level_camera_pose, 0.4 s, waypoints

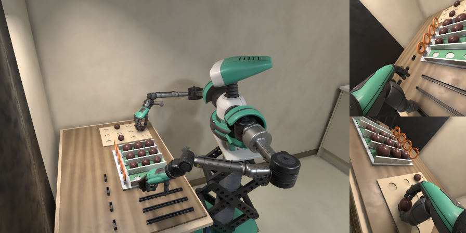R -188 790 1369, -5 100 -7, -57 -9 -82, 37, tips 15 20 124, 23 72 125, 7 72 125, -10 40 66, -22 39 59. L -53 703 717, -10 99 2, 97 10 -22, 71, tips 14 -4 125, 24 -90 126, 7 -89 125, -10 -40 66, -21 -39 59. Base. Camera 1681, 2 45 89, 100 -4 0
R453697592495600493443491418037t500500500i500500500m500500500r500500500l500500500 L487676429490599502597510478071t500500500i500500500m500500500r500500500l500500500 B500500500

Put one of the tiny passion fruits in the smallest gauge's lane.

R453697592495600493443491418020t500508499i500497500m500495499r500500498l501500498 L487676429491600502597510478072r500500499l501500499
